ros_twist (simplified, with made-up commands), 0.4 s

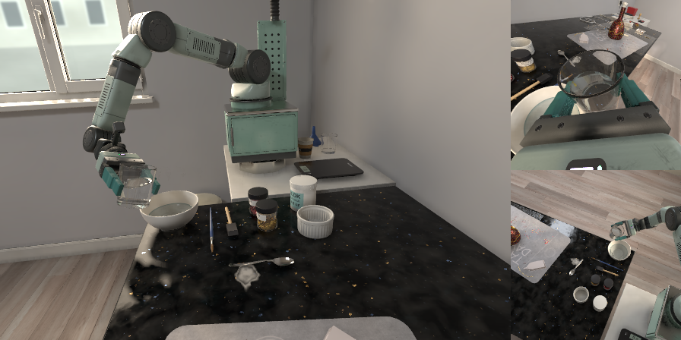R 468 -358 147, 79 53 -32, 62 -71 34, 79. Camera 1116 -165 416, -93 12 -36, 14 99 -4

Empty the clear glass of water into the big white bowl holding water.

twist: {linear: {x: -0.004, y: -0.007, z: -0.002}, angular: {x: 0.00, y: 0.00, z: 0.00}}
gripper: {position: 0.069}
